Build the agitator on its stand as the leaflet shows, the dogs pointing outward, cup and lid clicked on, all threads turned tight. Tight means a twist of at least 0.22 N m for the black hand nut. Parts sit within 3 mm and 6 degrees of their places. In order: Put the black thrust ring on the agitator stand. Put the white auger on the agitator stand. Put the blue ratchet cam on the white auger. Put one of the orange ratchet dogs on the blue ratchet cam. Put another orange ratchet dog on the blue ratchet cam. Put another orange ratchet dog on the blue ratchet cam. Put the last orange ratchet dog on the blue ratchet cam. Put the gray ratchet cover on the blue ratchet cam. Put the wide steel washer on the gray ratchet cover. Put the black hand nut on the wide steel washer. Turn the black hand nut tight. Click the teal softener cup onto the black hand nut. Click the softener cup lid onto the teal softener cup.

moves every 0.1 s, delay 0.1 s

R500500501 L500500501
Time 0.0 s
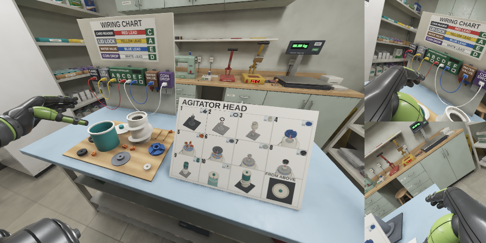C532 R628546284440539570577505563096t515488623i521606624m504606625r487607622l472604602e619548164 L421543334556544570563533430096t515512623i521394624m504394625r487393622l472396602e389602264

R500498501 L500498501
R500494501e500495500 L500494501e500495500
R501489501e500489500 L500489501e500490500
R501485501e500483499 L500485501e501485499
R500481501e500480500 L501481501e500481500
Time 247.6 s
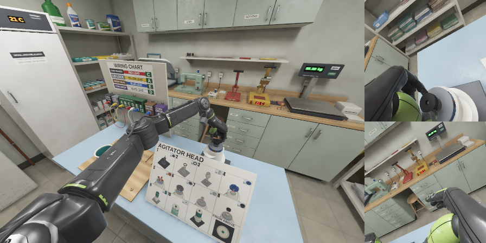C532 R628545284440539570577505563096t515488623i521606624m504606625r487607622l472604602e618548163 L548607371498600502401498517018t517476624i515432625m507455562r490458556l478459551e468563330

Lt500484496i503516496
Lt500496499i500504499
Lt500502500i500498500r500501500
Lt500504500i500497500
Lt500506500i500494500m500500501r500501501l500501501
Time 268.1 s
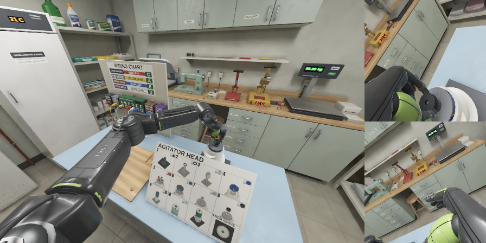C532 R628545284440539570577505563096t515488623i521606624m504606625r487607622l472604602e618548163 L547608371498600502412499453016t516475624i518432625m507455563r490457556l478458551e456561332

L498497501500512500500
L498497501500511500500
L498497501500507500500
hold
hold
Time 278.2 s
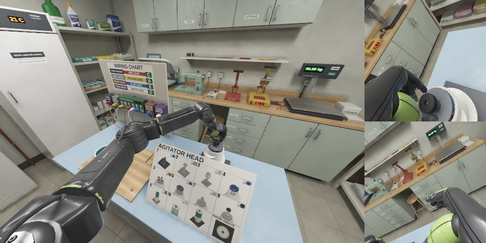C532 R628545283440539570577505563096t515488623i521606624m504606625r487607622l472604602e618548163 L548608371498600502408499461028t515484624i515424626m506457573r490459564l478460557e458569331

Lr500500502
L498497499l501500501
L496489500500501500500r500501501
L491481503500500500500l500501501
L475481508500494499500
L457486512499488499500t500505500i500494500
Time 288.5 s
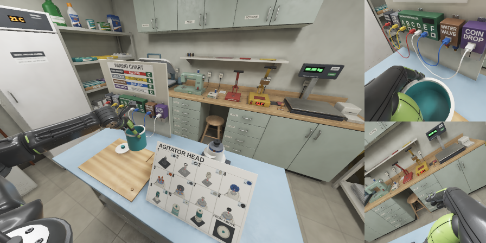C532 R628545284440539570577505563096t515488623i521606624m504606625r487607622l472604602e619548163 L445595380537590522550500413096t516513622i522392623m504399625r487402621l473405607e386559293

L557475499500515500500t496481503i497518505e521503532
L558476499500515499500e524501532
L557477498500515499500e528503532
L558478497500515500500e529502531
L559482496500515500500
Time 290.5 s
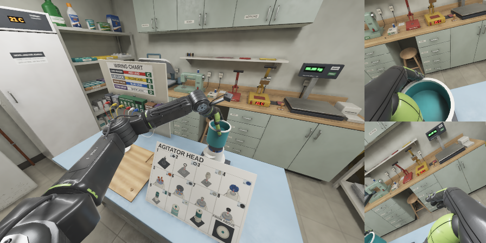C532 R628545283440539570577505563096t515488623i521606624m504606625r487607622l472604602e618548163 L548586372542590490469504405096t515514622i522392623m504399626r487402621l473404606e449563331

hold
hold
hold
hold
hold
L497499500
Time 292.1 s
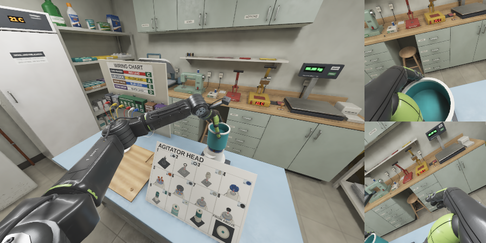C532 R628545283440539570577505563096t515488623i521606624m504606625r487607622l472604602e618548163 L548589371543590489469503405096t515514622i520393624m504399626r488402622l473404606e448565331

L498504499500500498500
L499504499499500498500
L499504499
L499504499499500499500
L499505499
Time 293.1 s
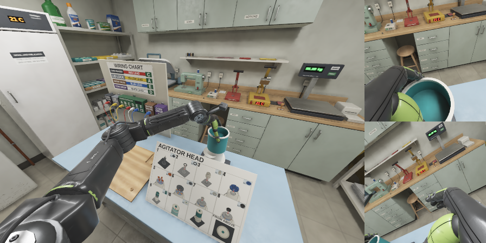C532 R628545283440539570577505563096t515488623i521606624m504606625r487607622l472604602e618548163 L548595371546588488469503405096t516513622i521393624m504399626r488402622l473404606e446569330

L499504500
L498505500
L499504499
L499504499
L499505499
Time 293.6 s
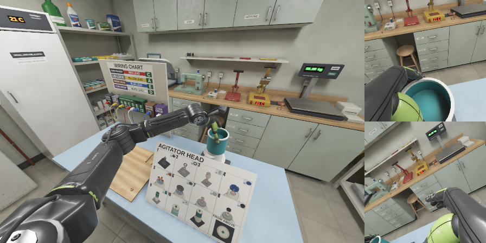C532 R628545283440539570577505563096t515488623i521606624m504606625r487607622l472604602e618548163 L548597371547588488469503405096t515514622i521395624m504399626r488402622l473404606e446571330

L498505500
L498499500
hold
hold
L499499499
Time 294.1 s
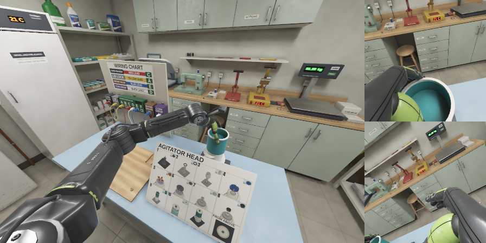C532 R628545284440539570577505563096t515488623i521606624m504606625r487607622l472604602e619548163 L548597371546588487469503405096t516514622i522395624m504399626r488402622l473404606e446571330

hold
Li497514504r500504501
L498500499
L498503499
L498505500
L498507500
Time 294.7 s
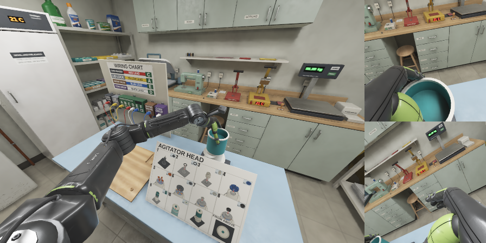C532 R628545284440539570577505563096t515488623i521606624m504606625r487607622l472604602e618548163 L548598371547587488469504405096t516514622i522393624m504399626r487402622l473404606e446571330

L498509500
L498511500
L498514500
L498516500499499501500
L498518500t498475504i499515504m500508500r500501500
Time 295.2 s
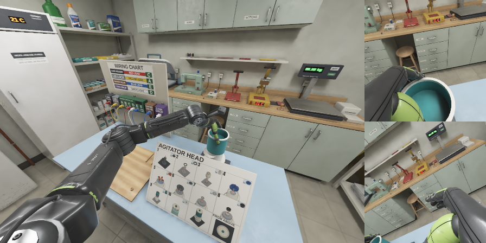C532 R628545284440539570577505563096t515488623i521606624m504606625r487607622l472604602e619548164 L549598372548587488468504405096t518514622i522393624m505399626r488403622l473404606e446572331

L499519500
L499522500
L500500502500500500500
L499500501499499501500
L500501501500499500500
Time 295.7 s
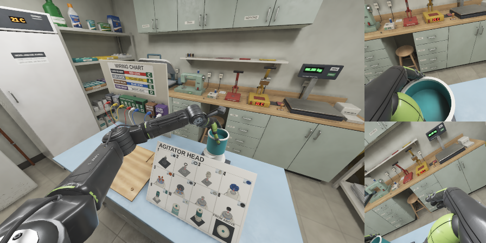C532 R628545284440539570577505563096t515488623i521606624m504606625r487607622l472604602e619548163 L549598372547587487469503405096t519512623i523392624m504398625r487401622l473404606e446572330

Lt498477503i498515504m500510500
hold
hold
L499501500
L499497500500499501500
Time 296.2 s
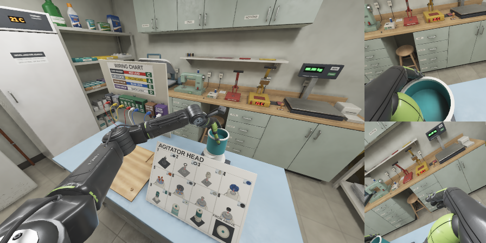C532 R628545284440539570577505563096t515488623i521606624m504606625r487607622l472604602e619548163 L549598371547587487469503405096t519511623i522392623m503397625r487401622l473404606e446572330

L499494500
L499493500
Lt500479503i499517505m501512501
hold
hold
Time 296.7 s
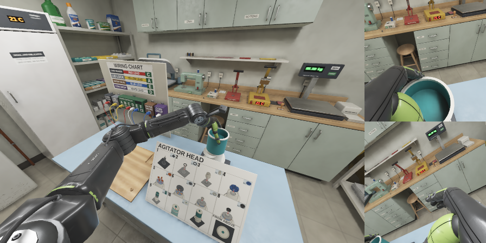C532 R628545283440539570577505563096t515488623i521606624m504606625r487607622l472604602e618548163 L548597371546588487469502405096t518511623i522391623m503397625r487400622l473404606e446571330

L498498499t500484503i499513504m501509500r501502500
L499499500t500495501i500504501m500503500r500501500l500499500
Lt500501500i500499500m500499500r500499500
L498499499t500502500i500497498m500496500r500497500l500497499
L498499499t500503499i500491495m500494498r500494500l500496498
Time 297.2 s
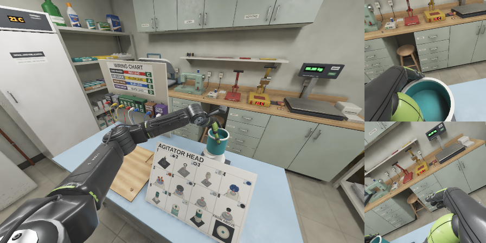C532 R628545283440539570577505563096t515488623i521606624m504606625r487607622l472604602e618548163 L548597371547588488469503405096t518514622i522391623m503396625r487400622l472403606e446572330

Lt499510494i500487491m501488494r500486495l500487492
Lt498511493i499490492m501491495r501488495l500489493
Lt497508494i499499497r501491495
Lt501500499i499504502l500496497
Lt500497502
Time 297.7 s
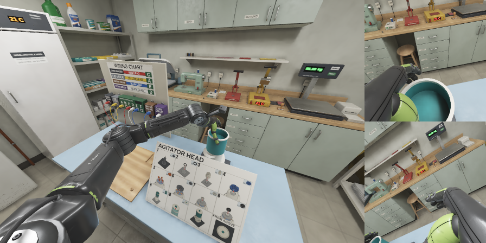C532 R628545284440539570577505563096t515488623i521606624m504606625r487607622l472604602e618548163 L548597371547588488469503405096t516526615i521381616m504385620r487385617l473393600e446571330

Lt499496502i500503502
Lt500498501l499496497
L497495499
L496486499t499500500
L487477500500498499500
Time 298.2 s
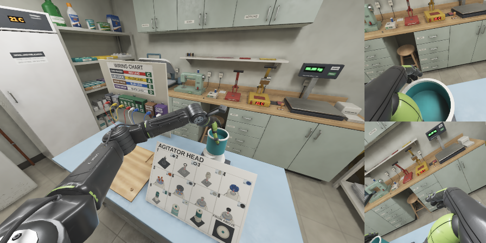C532 R628545284440539570577505563096t515488623i521606624m504606625r487607622l472604602e618548163 L548596371546588488470503405096t517522618i521385618m504384620r487384616l473389598e446571330

L470474501500494499500
L453476502499490499500t500495503i500509506m500505503r500504503l499506504e466488496
L442478503499488499500e457487492
L438482503499487499500i500507504m500505503r500505503
L437484503498487499500t500495503i500503502m500505503r500506503
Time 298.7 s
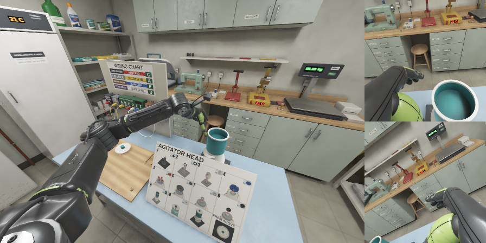C532 R628545283440539570577505563096t515488623i521606624m504606625r487607622l472604602e619548163 L524583373550587496487503401096t515517620i521394624m504389623r488388619l472398603e427565327

L436487504498487499500m500504502
L436491505498486499500i500501500m500501500
L435496505499486499500t500492502i500504502m500503501
L436501506499485499500t500498500i500498499m500501500
L436506507500484499500t500494502i500500499m500502501e461494469
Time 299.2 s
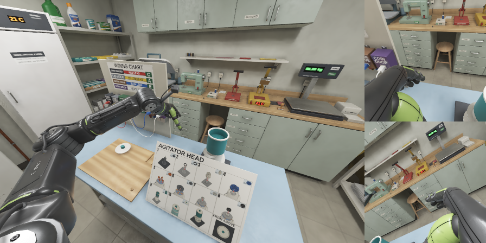C532 R628545284440539570577505563096t515488623i521606624m504606625r487607622l472604602e619548163 L494580376551586506511500401096t515510624i521396625m504394625r488393621l472398604e409564317

L438512508500484499500t500503499i500498499m500499500
L440517508500484499500i500500501
L442522509500483499500t500503499i500502501
L443525509500483499500i500500501
L444528510500484499500
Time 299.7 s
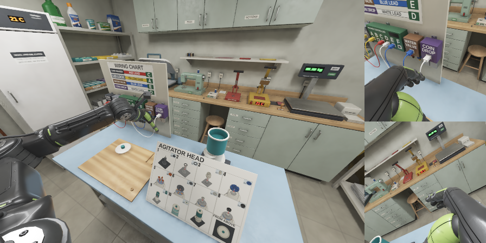C532 R628545284440539570577505563096t515488623i521606624m504606625r487607622l472604602e619548163 L462588381549584522541500409096t515512623i521396625m504393625r488393621l472398604e391561301

L445529511501485499500
L447531511501487500500
L448533511501489500500
L448534512501490500500
L449535512500490499500
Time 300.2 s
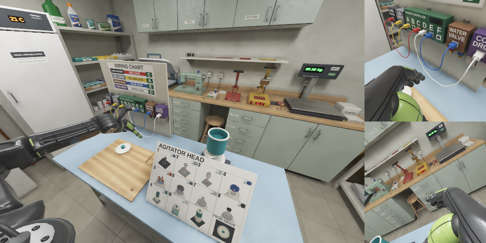C532 R628545284440539570577505563096t515488623i521606624m504606625r487607622l472604602e619548163 L433606388544583534561500421096t515512623i521395624m504393625r488393621l472398604e384558290

L450536512500490499500
L451536513501490500500
L451537513501489500500
L452537512501489500500
L453537512501489500500
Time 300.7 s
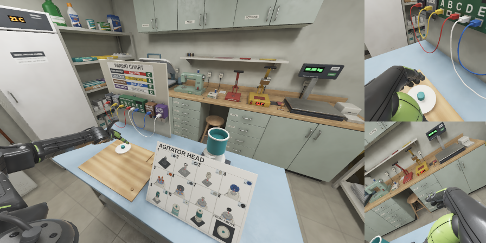C532 R628545284440539570577505563096t515488623i521606624m504606625r487607622l472604602e619548163 L406625395538582542575500434096t515512623i521395624m504393625r488393621l472398604e384560290

L459536511501491499500
L470534508500493499500
L481529504500494500500
L491523502e508511510
L498516501e507506509
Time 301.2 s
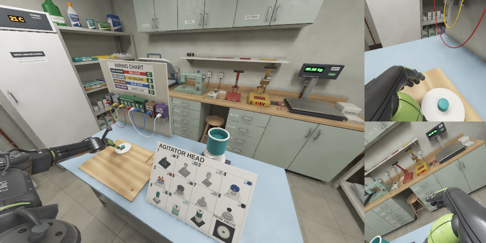C532 R628545284440539570577505563096t515488623i521606624m504606625r487607622l472604602e619548163 L389644399532582547583499444096t515512623i521395624m504393625r488393621l472398604e389569296

Le503504503
L500500499
hold
hold
hold
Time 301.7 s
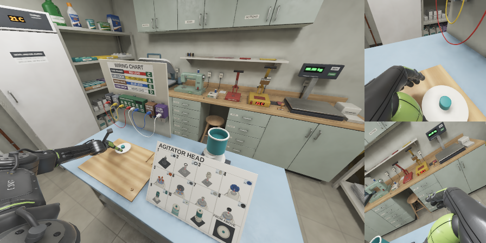C532 R628544284440539570577505563096t515488623i521606624m504606625r487607622l472604602e619548163 L389646400532582547583500444096t515512623i521395624m504393625r488393621l472398604e390570297

hold
L502499500
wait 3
Lm500501500
Li499500500m500511501r500505501l500498499
Li497500500m500539491r500531499l501513505
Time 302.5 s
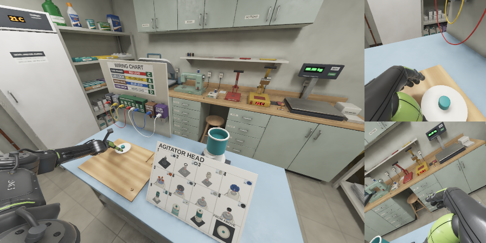C532 R628544284440539570577505563096t515488623i521606624m504606625r487607622l472604602e619548163 L389646400532582547583500444096t515512623i521395624m504394625r488393621l472398604e390570297

Li495500500m501557467r501561477l504542501
Li495500500m502546453r502557451l507561477
Lm502521461r505529451l506545454
Li499500500m501505481r502506473l505517458
Lr500501493l501501481
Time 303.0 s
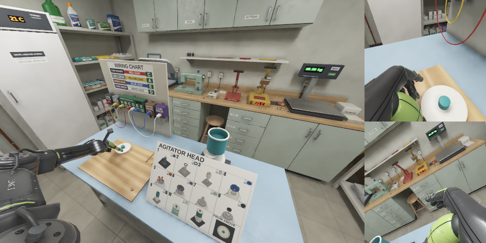C532 R628544284440539570577505563096t515488623i521606624m504606625r487607622l472604602e619548163 L389646400532582547583500444072t515512623i515395624m506456577r490459573l479462572e390570297

Lr500500495l501500495
L502499501t500486502i500509502m500500499l500500497
L505501506t500488502i500511502
L508503511t500486501i500513501r500500499
L509504513t500491500i500511500
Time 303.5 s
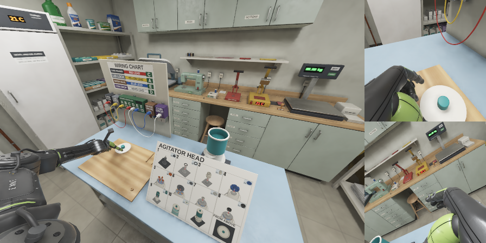C532 R628544284440539570577505563096t515488623i521606624m504606625r487607622l472604602e619548163 L390647401532582547583500444057t515502625i515403626m506456574r490459566l479461560e391571298

L508504513t500492499i500510499
L507506511t500491500i500511500
L506508508t500490500i500512500
L504510504t500490500i500507500
L501509501t500492500i500505500
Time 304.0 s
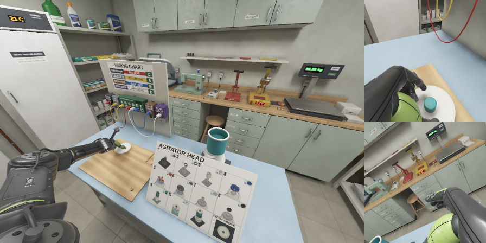C532 R628545284440539570577505563096t515488623i521606624m504606625r487607622l472604602e619548163 L394651408532582547583500444031t515486625i515423626m506456574r490460566l478461560e397577304

L500505499t500499499i500505499
L500501499t500501500i500502500
Lt500496499i500505499
Lt500486498i501512498m500500497r500500498l501499498
Lt501477495i502521495r500500497
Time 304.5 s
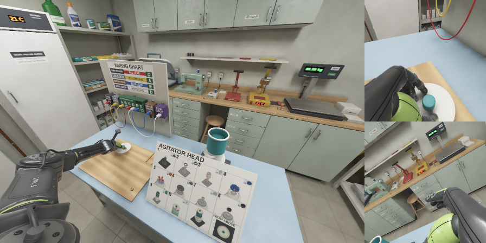C532 R628544284440539570577505563096t515488623i521606624m504606625r487607622l472604602e619548163 L394653408532582548583500444025t516482624i515427625m506456574r490460566l478461560e398578305

Lt499503501i499495501m500500501r500500501l500500501
Li499490502
L499499499t500510502i499489502
Lt499508501i499496501
Lt499506500i499500500
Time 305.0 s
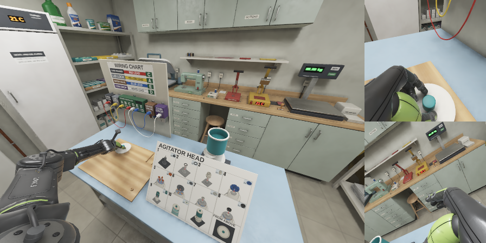C532 R628545284440539570577505563096t515488623i521606624m504606625r487607622l472604602e619548163 L394653408532582548583500444023t516479625i515426626m506456574r490460566l478461560e398578305

Li500501500
Lt499496500i500506500
Lt499494500i500507500
Lt500494500i500507500
Lt500494499i500508499
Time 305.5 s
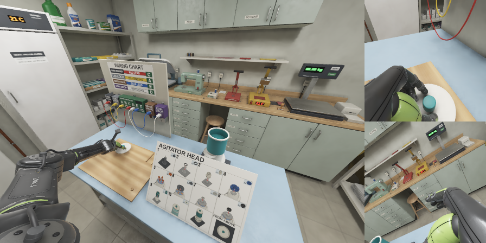C532 R628545284440539570577505563096t515488623i521606624m504606625r487607622l472604602e619548163 L394653408532582548583500444020t515479625i515430626m506457574r490460566l478461560e398578305

Lt499494499i500508499
Li500507500
Lt500496500i501506500
Lt501491498i502510497m500500499r500500499l501500499
Lt502478493i504522490m500500497r500500497l501500497
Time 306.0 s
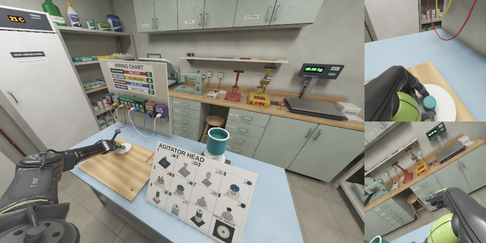C532 R628545284440539570577505563096t515488623i521606624m504606625r487607622l472604602e619548163 L394653408532582548583500444012t515474624i516438626m506456574r490460566l479461560e398578305

Lt503467486i506532483
Lt502473490i504527488m500500497r500500497l501500497
Lt502475491i504525489m500500497r500500497l501500497
Lt501480494i503520492m500500497r500500497
Lt500487497i501514495m500500497r500500497l500500498
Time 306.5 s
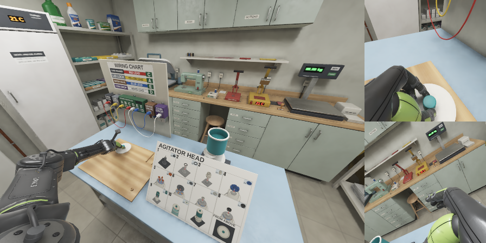C532 R628545284440539570577505563096t515488623i521606624m504606625r487607622l472604602e619548163 L394653408532582547583500444010t516472624i516438625m506456569r490460561l479461555e398578305

Lt501487497m500500497r500500497l500500498
Lt501484496i502516494m500500497l500500498
L500493500t502482495i503517494m500500497r500499498l500499498
L500484499t501484496i502515495m500500497
L505472497501501500500t501486496i502514495r499499498
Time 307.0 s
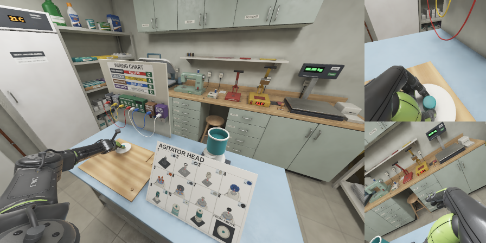C532 R628545284440539570577505563096t515488623i521606624m504606625r487607622l472604602e619548163 L394651408532582547583500444011t516473624i515438625m506456565r491459558l479460552e397577304

L511463493501503500500m500499498r499499499l500499499
L524458487500505500500
L536458481500507500500t502482495i503517494r500498499l500499499
L544458478500508500500t502478493i504520492
L545458477500509500500t502475491i504524490
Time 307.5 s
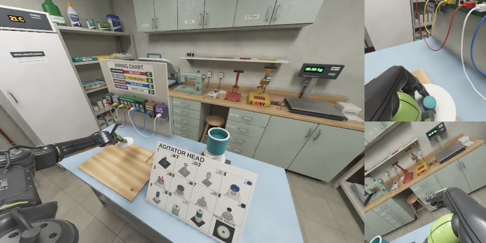C532 R628544284440539570577505563096t515488623i521606624m504606625r487607622l472604602e619548163 L409630401536582545578500437011t516473624i516439625m507455562r490457556l478459551e388565296

L546457476500509500500t503472490i505527488
L545458476500509500500t504470488i501530485
L546458477500509499500t508469487i498531483
L546459477500508499500t508468487i505531485
L548459478500508499500
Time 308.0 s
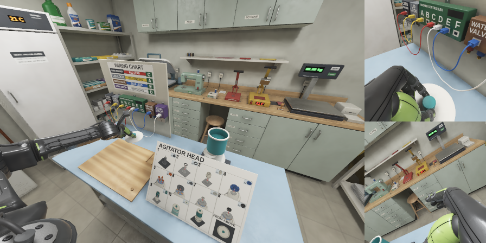C532 R628544284440539570577505563096t515488623i521606624m504606625r487607622l472604602e619548163 L431610389542582540568501427010t515472624i516439625m507455562r490457556l478459551e384559290

L548460479500509500500
L549461480500510500500
L550461480500511499500
Re500500501 L551463482499513499500e512501519
L552464483500515500500e515500523
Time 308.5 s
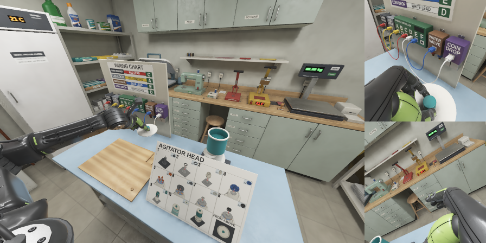C532 R628545284440539570577505563096t515488623i521606624m504606625r487607622l472604602e619548163 L457590378548581532555501416010t516472624i517439625m507455562r490457556l478459551e386560294

L554466485500517500500t505470488i505529486e518500526
L555470487500517499500
L558474490500516499500t504468487i506531485
L561481492500516500500
L562489495500515500500t501470488i506529486
